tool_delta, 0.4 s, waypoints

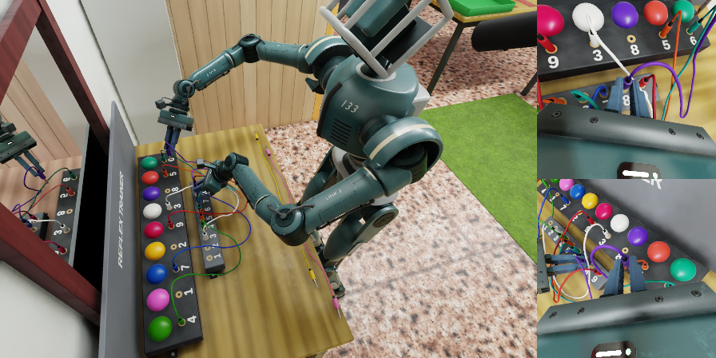R -333 756 780, -25 69 -67, -93 0 36, 11. L -231 848 675, -70 71 11, 14 -1 99, 12. Base. Camera 930, 2 76 65, 100 -2 0

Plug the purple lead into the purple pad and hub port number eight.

R534490543500500500489 L487500509500500500488 B500500500
